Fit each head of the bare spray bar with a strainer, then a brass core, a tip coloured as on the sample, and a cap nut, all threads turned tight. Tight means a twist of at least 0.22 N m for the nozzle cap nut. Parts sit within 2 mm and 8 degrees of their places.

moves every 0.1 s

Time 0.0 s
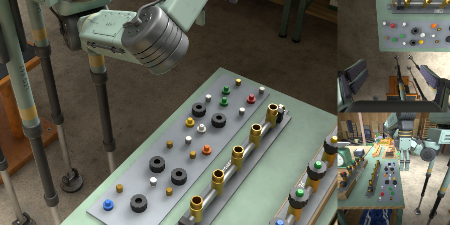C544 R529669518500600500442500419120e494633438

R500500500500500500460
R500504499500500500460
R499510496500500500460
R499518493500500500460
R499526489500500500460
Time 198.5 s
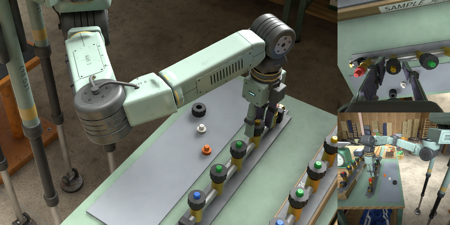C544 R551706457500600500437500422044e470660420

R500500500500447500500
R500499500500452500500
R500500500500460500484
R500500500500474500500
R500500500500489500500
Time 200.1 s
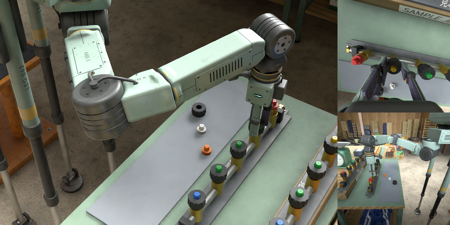C544 R551705457500600500459500409033e469657421

R500501500500553500500
R500501499500554500500
R500501499500554500500
R500501499500554500500e497484503
R500501499500554500500
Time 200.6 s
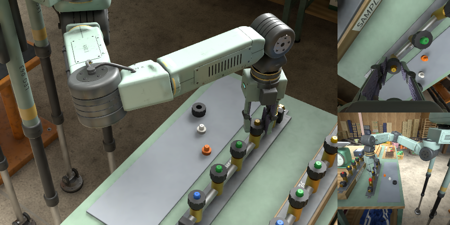C544 R551705457500600500400500496033e468650422

R500501499500553500500
R500501499500553500500
R500500499500554500500
R500500499500554500500
R500500499500553500500e500494502
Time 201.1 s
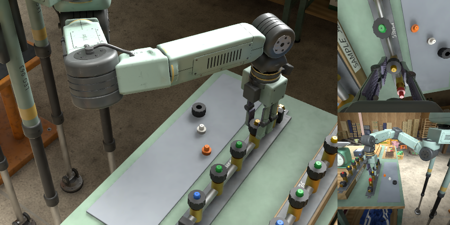C544 R551705457500600500444500583033e467642424

R500500499500554500500e500500500
R500500499500553500500
R500500500500553500500e500503499
R500500499500553500500
R500500499500553500500e500498501
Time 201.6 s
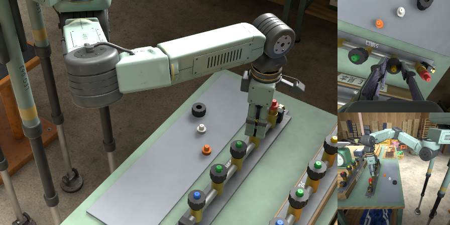C544 R551706457500600500540500591033e467641424

R500500500500554500500e500505498
R500500500500554500500
R500500500500554500500e499501499
R500500500500553500500e500503499
R499500500500548500490
